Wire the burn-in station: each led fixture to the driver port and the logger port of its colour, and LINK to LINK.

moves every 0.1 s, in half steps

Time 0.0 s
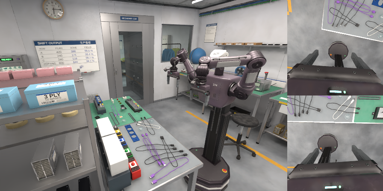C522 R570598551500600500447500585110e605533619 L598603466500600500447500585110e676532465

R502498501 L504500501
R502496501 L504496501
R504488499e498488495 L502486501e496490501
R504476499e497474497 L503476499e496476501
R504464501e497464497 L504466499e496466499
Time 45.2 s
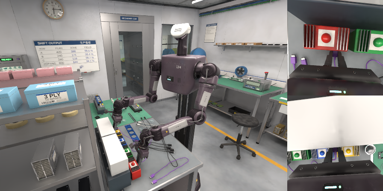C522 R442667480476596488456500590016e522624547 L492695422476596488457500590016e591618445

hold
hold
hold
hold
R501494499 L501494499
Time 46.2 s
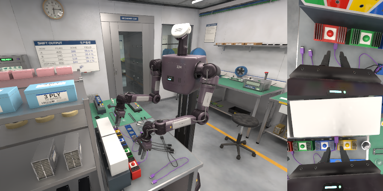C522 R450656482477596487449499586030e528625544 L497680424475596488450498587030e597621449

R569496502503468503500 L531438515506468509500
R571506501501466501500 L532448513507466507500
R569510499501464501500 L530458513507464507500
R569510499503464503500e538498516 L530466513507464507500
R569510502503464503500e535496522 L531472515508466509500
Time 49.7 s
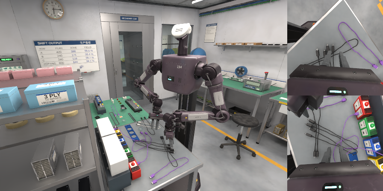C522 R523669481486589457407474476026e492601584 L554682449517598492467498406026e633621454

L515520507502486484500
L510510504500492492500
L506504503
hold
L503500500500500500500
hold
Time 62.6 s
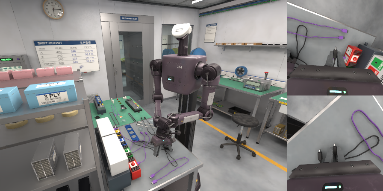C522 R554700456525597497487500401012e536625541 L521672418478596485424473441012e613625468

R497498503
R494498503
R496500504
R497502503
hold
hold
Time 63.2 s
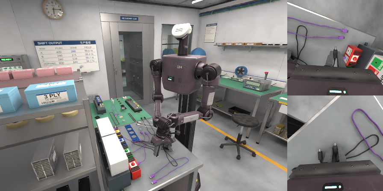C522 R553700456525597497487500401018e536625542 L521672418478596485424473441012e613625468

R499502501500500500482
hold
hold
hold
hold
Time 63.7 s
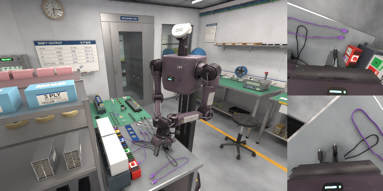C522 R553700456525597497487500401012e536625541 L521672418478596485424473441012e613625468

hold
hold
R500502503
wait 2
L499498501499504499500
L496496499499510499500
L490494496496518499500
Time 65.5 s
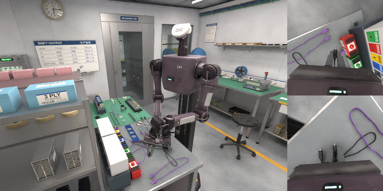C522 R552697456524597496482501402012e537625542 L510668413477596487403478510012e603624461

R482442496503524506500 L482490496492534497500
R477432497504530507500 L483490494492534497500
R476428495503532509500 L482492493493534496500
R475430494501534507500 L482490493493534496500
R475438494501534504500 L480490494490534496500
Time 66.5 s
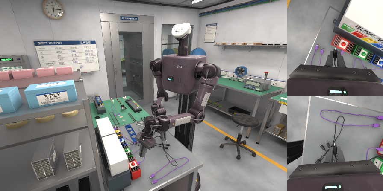C522 R538671453515598488427503432012e548623545 L498663408476596488430492571012e592621453

R479498495501534496500 L482492493492534497500e478488474
R479498495501534496500 L482492493493534496500
R477500497501534496500 L480494491493532496500
R479500495500534494500 L468508490494528497500
R477500497501534496500 L458522485494520497500
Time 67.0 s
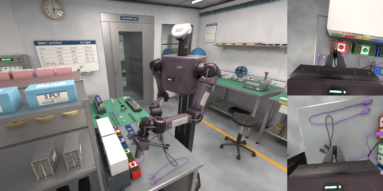C522 R532671451515598485409508460012e548623545 L491664405476596489454499589012e586617447

R477498497501534496500 L463522488496510499500
R477498497501534496500 L477516491
R480498497503534497500 L490508496
R480498497503534497500
R479500498503534497500
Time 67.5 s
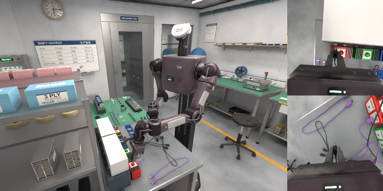C522 R526671450513598483401512493012e547624545 L486668403476596488456500590012e582613442

R477500497503534497500
R476498495503534497500
R476498495506534497500
R477500497506532497500
R479500498504532499500
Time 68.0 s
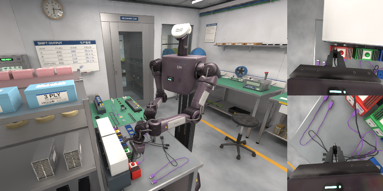C522 R519671448510598483404515526012e544624543 L486668403476596488456500590012e582613442

R479498498504534501500
R477498500504534501500 L501498504
R476500498504534501500
R477500497504534501500
R477500497504534501500
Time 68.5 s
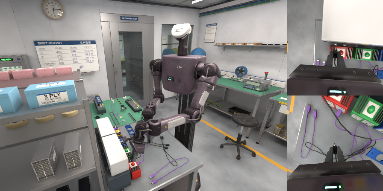C522 R512671447504599485418512556012e538625542 L486668403476596488456500590012e582613442

R477498497504534501500
R477498500504534501500
R476500498503534503500
R476504498503534503500
R475510497501534504500
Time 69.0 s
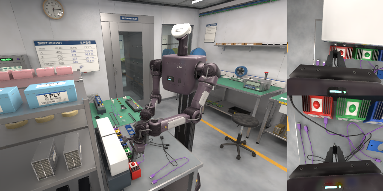C522 R505672446497599488441508581012e531625540 L486668403476596488456500590012e582613442

R470524495500532508500
R465540495497528514500
R463558494497518520500
R463572491498508521500
R462568487497502517500
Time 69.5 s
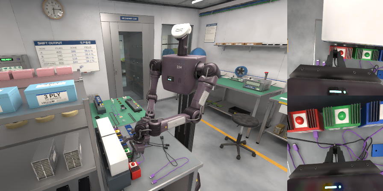C522 R495688444480597489456501590012e522624539 L486668403476596488456500590012e582613442

R465554484497500511500
R473536487500500506500
R482520490
R492510494
hold
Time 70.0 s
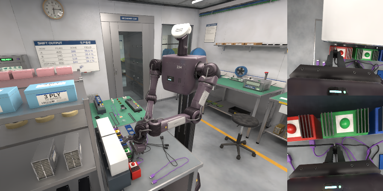C522 R489695440476596488456500590012e520623533 L486668403476596488456500590012e582613442

hold
hold
hold
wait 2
R493498501 L497498494
R484496501500498503500 L493496490
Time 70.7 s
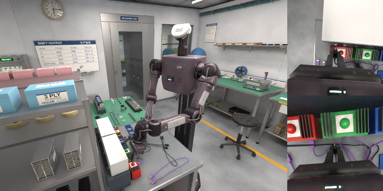C522 R488695441476596488456500590012e520623533 L486668402476596488456500590012e581613442

R483496500 L489496491
R486498497 L487498493
R486498494 L487498493499500501500
R486498494 L489498494
R482500493499502501500 L485498493500500503500
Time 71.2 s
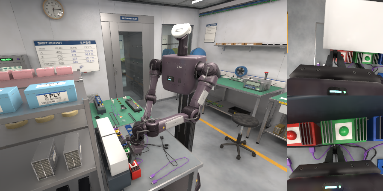C522 R484695439476596488455500589012e519622532 L482667400476596488456500590012e578610440

R476500490 L478498488499500504500
R472500488499500504500 L473498487
R469500485497500506500 L471498484
R469500485
R469500485 L476498487497500506500
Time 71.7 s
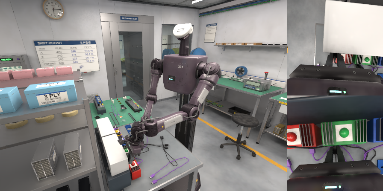C522 R484695439476596489455499589012e519622529 L481667400476596489456500590012e574607438

hold
hold
R465500484
R461500483
hold
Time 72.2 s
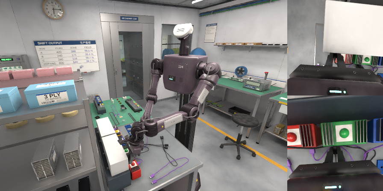C522 R484695439476597490455499589012e519621528 L481667400476596489456500590012e574607438

hold
R463502483493502507500
hold
hold
hold
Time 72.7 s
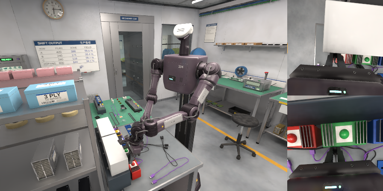C522 R483695439476596489455499590012e518621528 L481667400476596489456500590012e574607438

R473500490 L482498490
R483500494496502504500 L489498494499500504500
R493500498499502501500 L497498500
R501500504 L503498503499500501500
R501500504499500501500 L503498503
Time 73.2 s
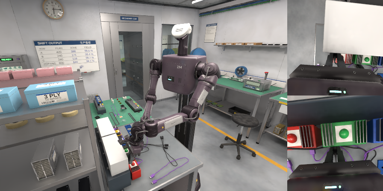C522 R483695439476596489456499590012e519622530 L481667400476596489456500590012e576609439

L503498503
hold
hold
hold
L503498503500500500514
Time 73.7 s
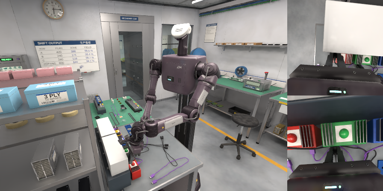C522 R483695439476596488456500590012e519622531 L481667400476596488456500590012e577610439

hold
hold
L506498503
hold
hold
R503500503 L501496501
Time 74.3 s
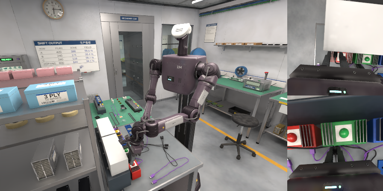C522 R484695439476596488456500590012e519622531 L482667400476596488456500590026e577610439

R508500506 L503488503
R514500509 L506476506
R521500513 L515458507499500501500
R524498513 L527444507497498503500
R522496512 L547444499494490508500
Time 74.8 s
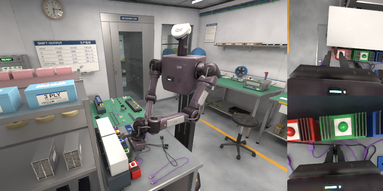C522 R487695441476596488456500590012e520623534 L485659400475596487456500590026e580613442

R518498510 L564454491490486513500
R510498504 L578464483488482517500
L584472477487480521500
L584476477486480522500
L582474478488480522500
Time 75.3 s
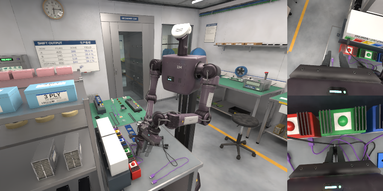C522 R490695442476596489456499590012e520623535 L505649395462588471441501581026e604622448

L577474481490482521500
L567478485490484518500
L547484491493490513500e567492494
L527490493497494508500e538492493
L511496497499496504500e516496496
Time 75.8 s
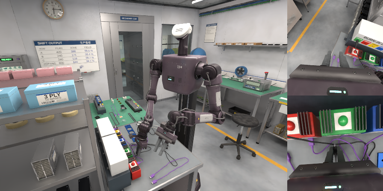C522 R490695442475596489456499590012e520623535 L521644391453579460431496573026e625622450

Le503500497
hold
hold
hold
hold
hold
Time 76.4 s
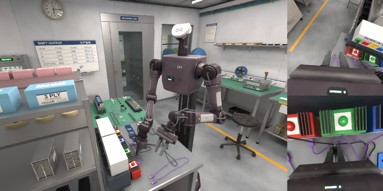C522 R490695442475596489456500590012e520623535 L521644391453579459431496572026e625622450

R503490494
R506478486
R512462475
R513454468
R499462465
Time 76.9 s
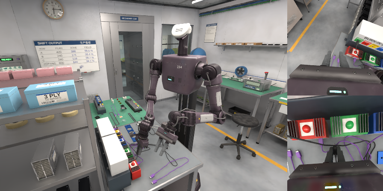C522 R492687435475596488456500590012e519622531 L521644391453579459431496572026e625622450

R483480466499500499500
R480502477
R487518490
R494526500499500501500
R500530503
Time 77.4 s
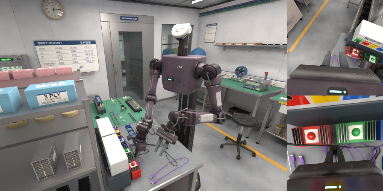C522 R488690431476596488456500590012e519620525 L521644391453579459431496572026e625622450

R500532503
R500532503
R500528503
R500522503
R500512503
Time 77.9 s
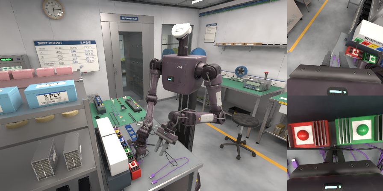C522 R488698431476596488456500590012e520620522 L521644391453579459431496572026e625622450

R503502503
R510498507
R518496516
R521494524
R515488530
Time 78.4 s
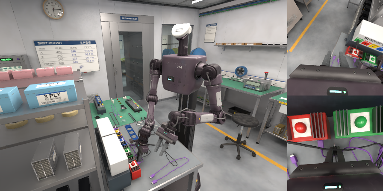C522 R492697434476596488456500590012e521621526 L521644391453579459431496572026e625622450

R500484534
R487484532
R480492528
R481498521
R489500514
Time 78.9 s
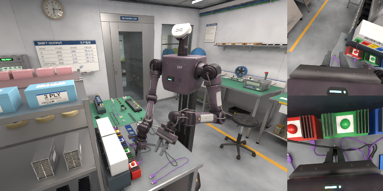C522 R488695440476596488456500590012e521623533 L521644391453579459431496572026e625622450

hold
hold
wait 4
R493498501
R484498498
R484498496
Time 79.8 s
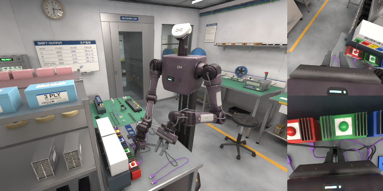C522 R487695440476596488456500590012e520623533 L521644391453579459431496572026e625622450

R487498496
R486498497
R484498496
R484500496
R486500494
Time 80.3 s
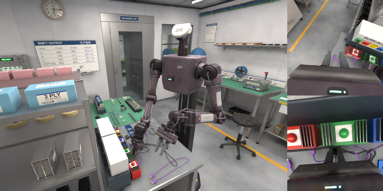C522 R483695439476596488456500590012e520622530 L521644391453579459431496572026e625622450

R487500496
hold
hold
hold
hold
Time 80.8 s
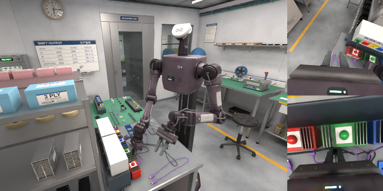C522 R483695438476596488456500590012e519622529 L521644391453579459431496572026e625622449

R489500497497500503500
R483500494
R479500493499500504500
R476500490
R475500488
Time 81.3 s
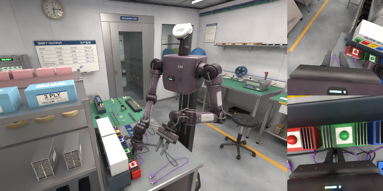C522 R482695438475596489456499590012e519621528 L522643392453578459431496572026e625622449

hold
hold
R482500493
R489500497496500501500
R497500500
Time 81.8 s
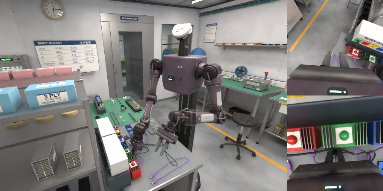C522 R482695438476596488456500590012e519622529 L521644391453579459431496572026e625622449

R503500503
R504500504500500500500
hold
hold
hold
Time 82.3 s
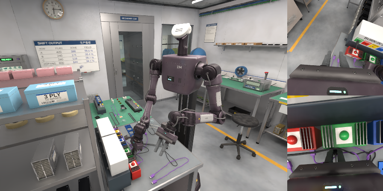C522 R482695438475596488456500590012e519622530 L521644391453579459431496572026e625622449

R503500503500500500514
hold
hold
R504498504
hold
hold
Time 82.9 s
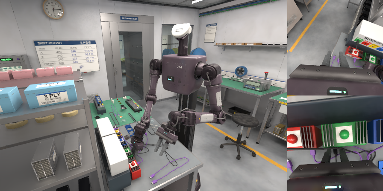C522 R483695438475596488456500590026e519622530 L521644391453579459431496572026e626622450

hold
R501488504
R507470507
R514450514500500497500
R518434524501502496514
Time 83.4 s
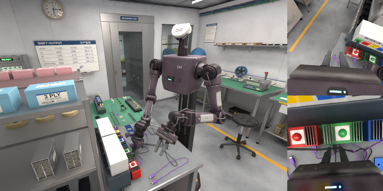C522 R484689440476596488456500590026e519623533 L521644391453579459431496572026e625622450

R519426543502504493500
R519434565504504487500
R522456588509506483500
R524478602510506479500
R524494602510506479500
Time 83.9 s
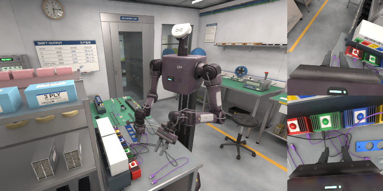C522 R490674459489599494460501592040e525625548 L521644391453579459431496572026e625622450

R523504592510508482500
R516506568509506486500
R511504543506502492500
R505502520501502496500
hold
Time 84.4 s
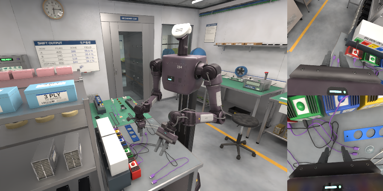C522 R494675475500600499464500593040e534624556 L521644391453579459431496572026e625622449

R501500501
hold
hold
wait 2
R497510500500500500510
R494524497
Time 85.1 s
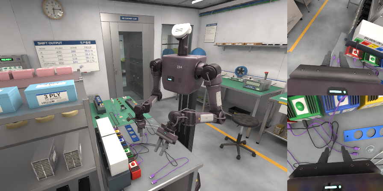C522 R494676474500600500464500593040e534625555 L521644391453579459431496572026e625622449

R489542494
R485558493
R485566493
R485564493501500501500
R492554494
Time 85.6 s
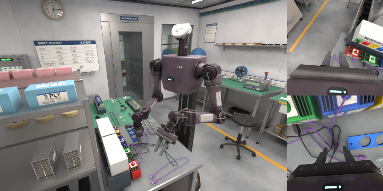C522 R490692472500600500464500593050e535625549 L521644391453579459431496572026e625622449

R497544500500500500500
R500532503
R501522501
R501512501
hold
